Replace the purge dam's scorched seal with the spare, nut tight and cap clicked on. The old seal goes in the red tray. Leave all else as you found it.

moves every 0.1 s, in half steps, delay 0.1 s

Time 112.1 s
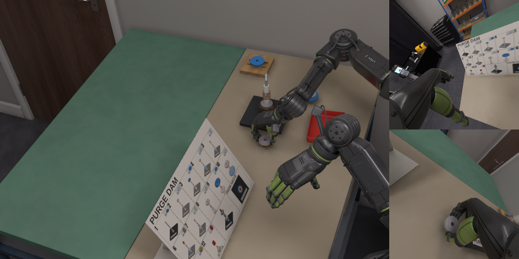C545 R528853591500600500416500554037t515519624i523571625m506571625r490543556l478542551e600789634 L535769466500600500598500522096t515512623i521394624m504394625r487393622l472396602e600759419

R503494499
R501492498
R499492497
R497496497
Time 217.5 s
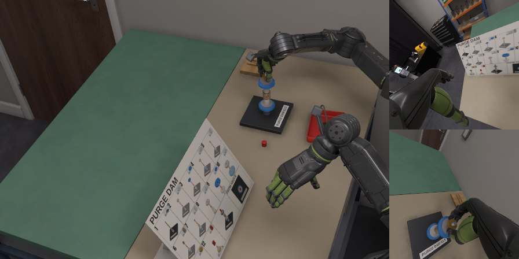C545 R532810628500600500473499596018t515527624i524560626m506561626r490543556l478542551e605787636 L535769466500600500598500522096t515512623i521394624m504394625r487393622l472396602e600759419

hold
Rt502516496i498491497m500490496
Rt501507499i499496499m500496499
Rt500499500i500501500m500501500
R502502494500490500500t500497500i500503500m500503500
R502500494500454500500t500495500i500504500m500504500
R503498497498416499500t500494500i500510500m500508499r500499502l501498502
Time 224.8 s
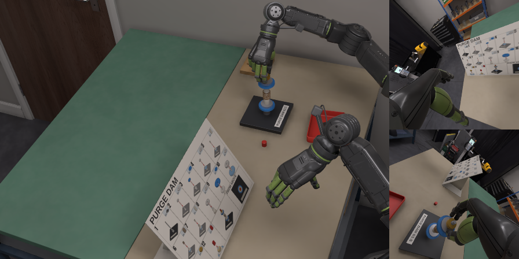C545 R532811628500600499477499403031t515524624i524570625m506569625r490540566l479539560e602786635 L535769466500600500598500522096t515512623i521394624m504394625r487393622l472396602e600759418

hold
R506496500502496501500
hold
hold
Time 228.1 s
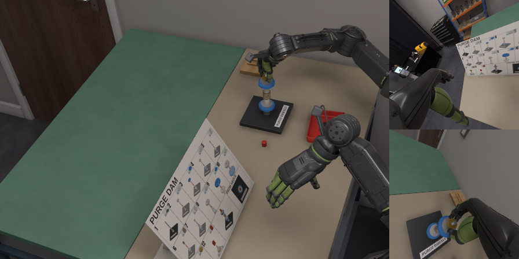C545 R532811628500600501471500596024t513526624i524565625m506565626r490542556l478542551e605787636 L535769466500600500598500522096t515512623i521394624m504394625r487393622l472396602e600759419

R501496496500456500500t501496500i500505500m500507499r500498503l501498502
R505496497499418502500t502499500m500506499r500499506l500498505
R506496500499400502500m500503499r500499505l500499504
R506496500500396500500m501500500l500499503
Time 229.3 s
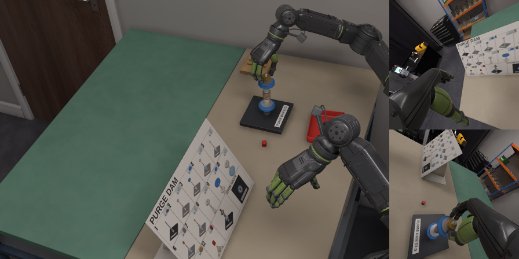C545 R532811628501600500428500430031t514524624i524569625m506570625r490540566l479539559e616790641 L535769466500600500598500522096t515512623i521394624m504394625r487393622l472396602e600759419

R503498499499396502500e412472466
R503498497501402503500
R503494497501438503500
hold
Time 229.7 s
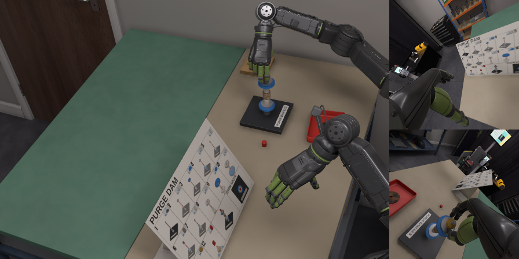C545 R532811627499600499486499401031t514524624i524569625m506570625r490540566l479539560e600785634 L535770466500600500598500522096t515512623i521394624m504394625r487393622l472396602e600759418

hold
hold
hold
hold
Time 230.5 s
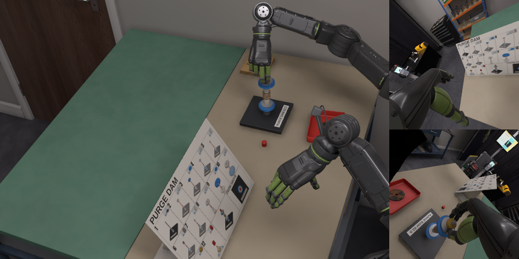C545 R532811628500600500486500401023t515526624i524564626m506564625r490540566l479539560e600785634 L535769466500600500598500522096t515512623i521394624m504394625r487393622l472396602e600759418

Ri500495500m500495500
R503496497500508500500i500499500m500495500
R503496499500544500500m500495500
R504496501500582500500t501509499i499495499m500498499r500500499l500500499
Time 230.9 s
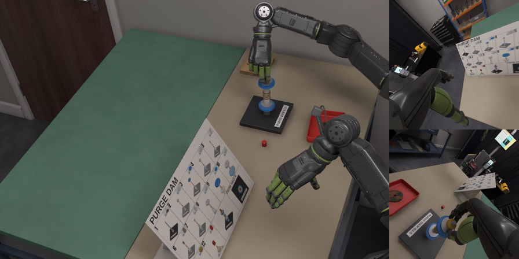C545 R532811627500600500464500407022t515524624i524563626m507560626r490540566l479539560e604786636 L535769466500600500598500522096t515512623i521394624m504394625r487393622l472396602e600759418

R506496502500600500500t502517496i499491497m499496497r500500497l501500497
R506496500500604500500t503523493i498488496m499492495
R505496497500606500500i498488496m499490496r500500497l501501497
R504496495500606500500i497486496m500490496r500500497l501500497
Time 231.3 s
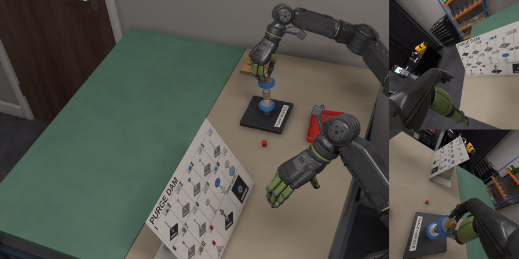C545 R532811628501600500414501449018t513529624i524562626m506560625r490540563l479539557e621791642 L535769466500600500598500522096t515512623i521394624m504394625r487393622l472396602e600759418

R504494495499604502500r500500497l500500498e532512506
R504494495499604502500t506520494r500500497l500500498
R504496495500604500500
R502496492501604498500i498486495r500501497l500501498
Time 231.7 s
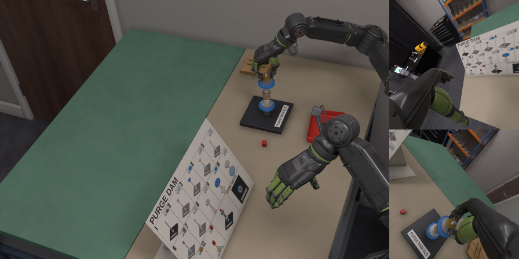C545 R532811628500600500406500534018t513528624i524562626m506560625r490540559l479540554e624792643 L535769466500600500598500522096t515512623i521394624m504394625r487393622l472396602e600760419

R500496492501604498500
R500496492500604500500e430482482
R500496492500604500500t507521494r499501499l500501499e424474476 Le497498501
R499496491503598499500
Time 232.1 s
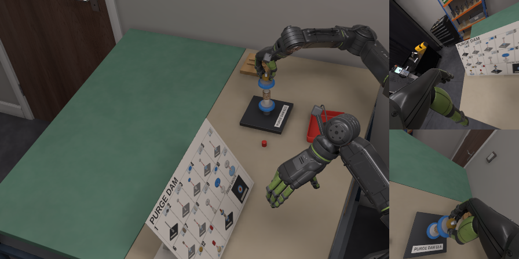C545 R533811628500600499448501585018t512528624i524561626m506560625r490541557l479541552e611789639 L535769466500600500598500522096t515512623i521394624m504394625r487393622l472396602e600759418

R498496493503560499500
R498496493r500501499l500501499
R498496493500504500500
hold
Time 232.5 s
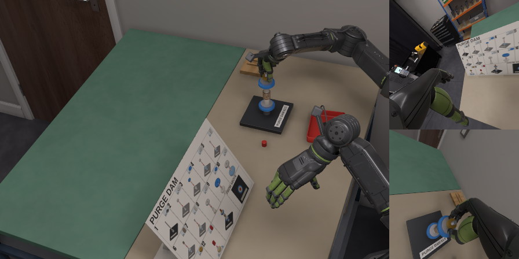C545 R533811628500600500473500596018t512528624i524561626m506560625r490542556l478542551e605787637 L535769466500600500598500522096t515512623i521394624m504394625r487393622l472396602e600759419

hold
R496496492500498500500t507516496i498490497m500492497r500501500
Rt502505499i499496499m500497499r500501500
Rt500499500i500501500m500501500r500499500
R498496493500490500500t500497500i500503500m500503500r500499500
R498496493500454500500t501495500i500505500m500505500
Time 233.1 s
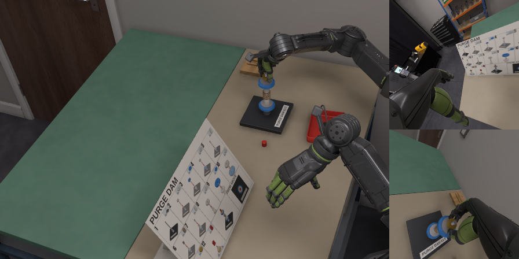C545 R532811628500600500470500596022t512526624i524564626m506563626r490542556l478542551e605787637 L535769466500600500598500522096t515512623i521394624m504394625r487393622l472396602e600759419

R499496496500416500500t502494500i500508499m500508499r500499504l500498503
R504496499499398502500t502499500i500505499m500506499l500499503
R506496500499396502500m500504499r500499507l501498506
R504496499499396502500i499500500m500500501l500500503
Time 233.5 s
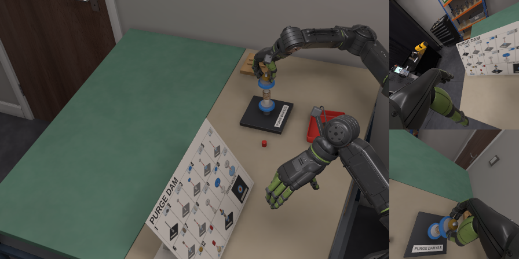C545 R532811627501600500416501555033t514523624i524570625m506571625r490541561l478540555e619791641 L535769466500600500598500522096t515512623i521394624m504394625r487393622l472396602e600759419

R503496499499396502500t501501500m500499500r500500504l500500503
R502496501499396502500t501501500i500499500l500500502
R500496500499396502500m500499500r500500502
R503496499499396502500
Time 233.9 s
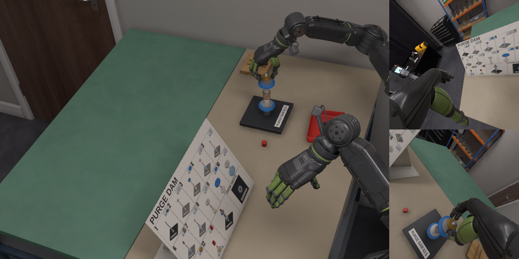C545 R532811628501600500404501471030t515524624i524569625m506570625r490541565l478540558e624792643 L535769466500600500598500522096t515512623i521394624m504394625r487393622l472396602e600759419

R503498499499396502500l501500501
R503498499499396502500
R501498498499396502500l500499501
R501498496499396502500l500499501e410472468
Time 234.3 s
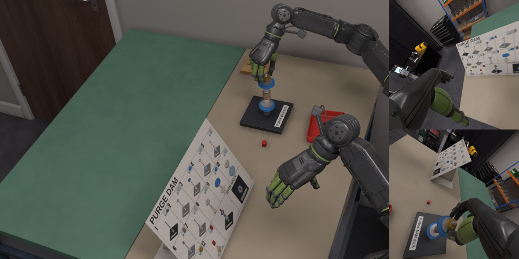C545 R532811628500600500452500412030t515524624i524569625m506569625r490540566l479539559e612789639 L535769466500600500598500522096t515512623i521394624m504394625r487393622l472396602e600759419

R501498496499404502500
R503496497502440501500
R505498497503476499500
hold
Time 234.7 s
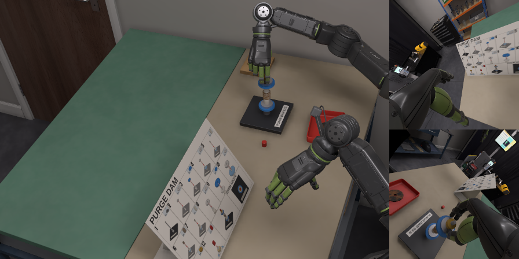C545 R532811627500600500487500401030t515524624i524569625m506569625r490540566l479539560e600785634 L535770466500600500598500522096t515512623i521394624m504394625r487393622l472396602e600759418

hold
R503498499500502500500
hold
Rt500504500i500495500m500495500
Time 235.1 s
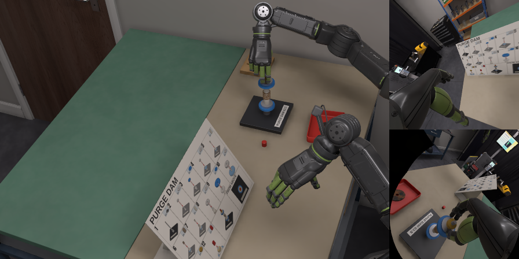C545 R532811628500600499486499401030t515524624i524569625m506569625r490540566l479539560e600785634 L535769466500600500598500522096t515512623i521394624m504394625r487393622l472396602e600759418

hold
Rt500501500i500495500m500495500
R505498497500502500500t500499500i500495500m500495500
Ri500495500m500495500
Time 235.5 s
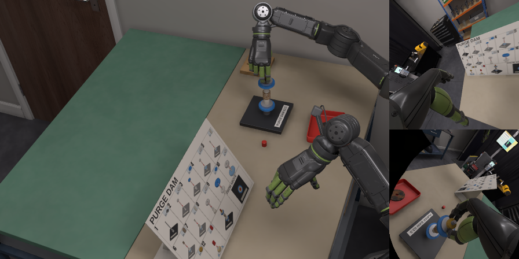C545 R532811628500600499485499401023t515525624i524563626m506562626r490540566l479539560e600785634 L535769466500600500598500522096t515512623i521394624m504394625r487393622l472396602e600759418

Ri499500500m500494500
R503498499502524501500t501504499i499498499m500498499
R502498501502566501500t501513497i499494498m500496497r500500498l500500498
R504496501500594500500t502520495i499491497m500494496r500500497l501500497
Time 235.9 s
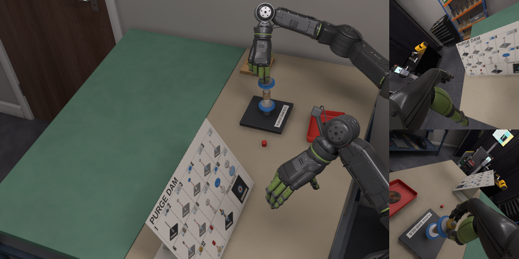C545 R532812628500600501464501407020t515526624i524562625m506560625r490540565l479539559e606787637 L535769466500600500598500522096t515512623i521394624m504394625r487393622l472396602e600759418

R506494500500604500500t503522494i498489497m499491496
R505494497500604500500i498488496r500500497l501501497e575524521
R503494497499604502500t504519494r500500497
R503494497499604502500r500500497l500500498e539518508 Le499502502
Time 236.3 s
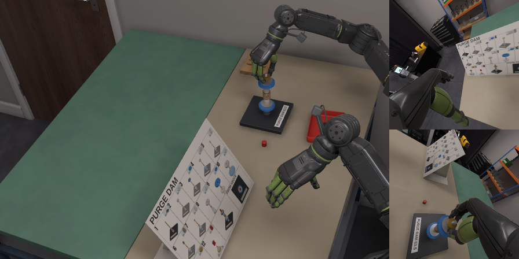C545 R532812628501600500405501467018t513528624i524562625m505560625r490540561l479540555e622792642 L535769466500600500598500522096t515512623i521394624m504394625r487393622l472396602e600760419

R504494495499604502500r500500497l500500498
R502494494500604500500
R502494494500604500500t505519494r500501497l500501498
R502494494500604500500
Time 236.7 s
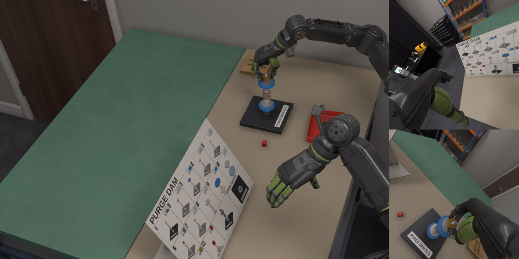C545 R532812628501600500406501534018t513528624i524562625m505560625r490541558l479540553e623792642 L535769466500600500598500522096t515512623i521394624m504394625r487393622l472396602e600759419

R500494494500604500500
R500496494503604499500r499501499l500501499
R500496494503604499500
R500494494501580498500e435480473
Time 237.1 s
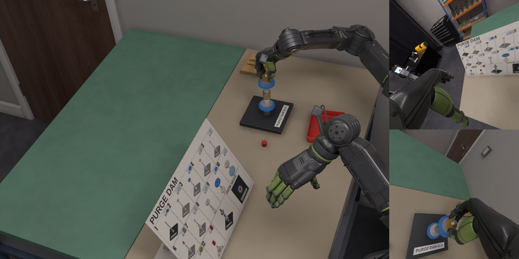C545 R533812628500600500463500593018t513528624i524562625m505561625r490542557l478541552e609789638 L535769466500600500598500522096t515512623i521394624m504394625r487393622l472396602e600759419

R498494493500540500500t506519494r500501499
hold
hold
hold
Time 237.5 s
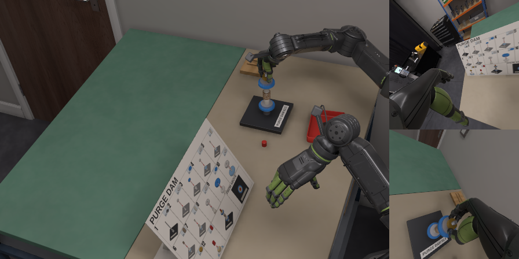C545 R533811628500600500473500596018t513528624i524562625m505561625r490543556l478541551e605787637 L535769466500600500598500522096t515512623i521394624m504394625r487393622l472396602e600759419

Rt503510498i498494498m500495498
Rt499500500i500499500m500499500
R498494493500498500500t500498500i500502500m500502500
R500496494500490500500t501496500i501504500m500504500
R499496496500454500500t501495500i500507500m500507499r500499502l500499502
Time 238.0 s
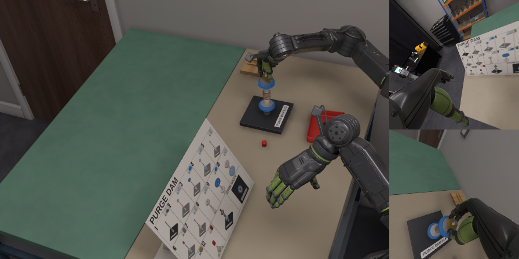C545 R532811628500600500470500595024t513526624i524564625m505565626r490543556l478541551e605787637 L535769466500600500598500522096t515512623i521394624m504394625r487393622l472396602e600759418

R503496499500418500500t501498500m501506499r500497503l500499504
R506496500500400500500t501500500i499503500m501504499r500498506l500499503
R506496500499396502500m501501500r500499504l501498503
R503496499499396502500t501501500l501498503
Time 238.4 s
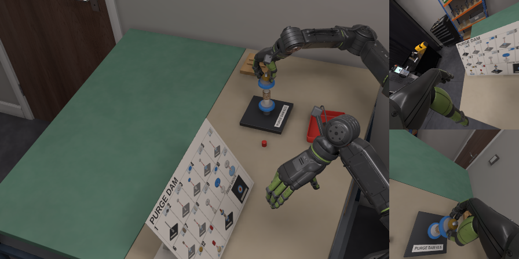C545 R532811627501600500417501556031t514524624i524569625m506570625r490540561l478540555e619791641 L535769466500600500598500522096t515512623i521394624m504394625r487393622l472396602e600759419

R503496499501394503500r500500502l501499503
R501496498499396502500m500499500r500500502
R502496501499396502500r500500502l500500502
R502496501499396502500r500500502
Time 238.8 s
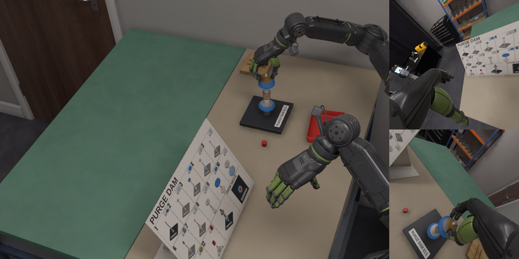C545 R532811627501600501402501481030t514524624i524569625m506569625r490540564l479539558e624792643 L535769466500600500598500522096t515512623i521394624m504394625r487393622l472396602e600759419

R503496499499396502500r500500502
R501498498499394502500
R501498498499396502500
R501498496499396502500e411472468 Le499500502
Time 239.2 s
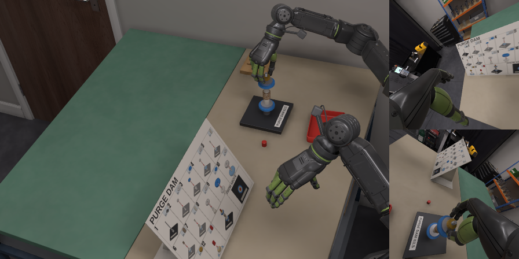C545 R532811628500600500451500413030t514524624i524569625m506569625r490540566l478538559e612789639 L535769466500600500598500522096t515512623i521394624m504394625r487393622l472396602e600759419

R503498497500402500500
R503492497501438503500
hold
R506498500
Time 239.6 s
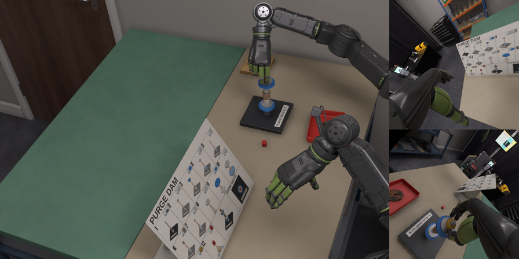C545 R532811627499600499486499401030t515524624i524569625m506569625r490540566l478538559e600785634 L535770466500600500598500522096t515512623i521394624m504394625r487393622l472396602e600759418

R506498500501500498500
R503498499
hold
Rt500504500i500495500m500496500
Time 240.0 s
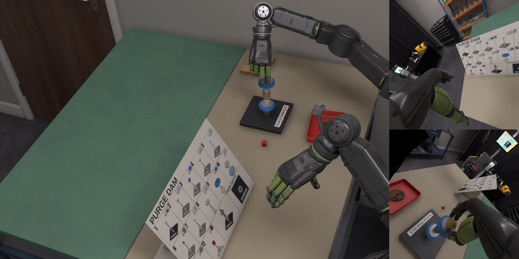C545 R532811628500600500486500401030t515524624i524569625m506569625r490540566l478538559e600785634 L535769466500600500598500522096t515512623i521394624m504394625r487393622l472396602e600759419

hold
Rt500499500i500495500m500495500
R504498499500502500500i500494500m500495500
Rm500495500
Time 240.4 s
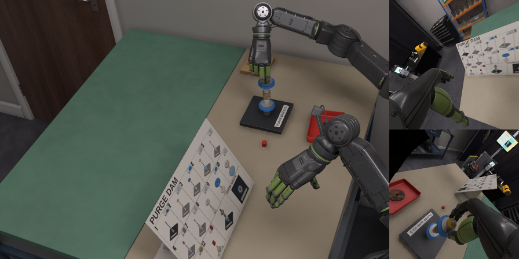C545 R532811628500600500486500401024t515524624i524564626m506563625r490540566l478538559e600785634 L535769466500600500598500522096t515512623i521394624m504394625r487393622l472396602e600759419

Ri500499499m500495500
R503498499502508501500i500500499m500495500
R502498501502544501500t501507499i499494499m500498499
R504496501500582500500t501514497i499491498m500495497r500500497l501501498
